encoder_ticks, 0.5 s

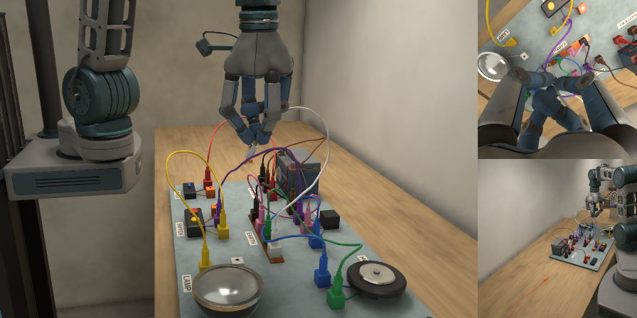R joints 68 -25 7 96 -8 76 -46, 396 -380 1070, 3 2 -100, 98 20 4, 0, tips 0 -20 158, 9 0 157, 0 -23 109, -10 0 157. Torso joints 593. Base. Camera 250 -1026 1247, 16 93 -32, 99 -17 1
2823,1758,2123,3146,1954,2913,1525,0,0,-20,158,9,0,157,0,-23,109,-10,0,157,593,0,0,2048

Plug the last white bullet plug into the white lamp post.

2962,1941,2333,3016,1374,2800,1460,0,0,-20,157,7,0,156,0,-23,110,-7,0,156,593,0,0,2048
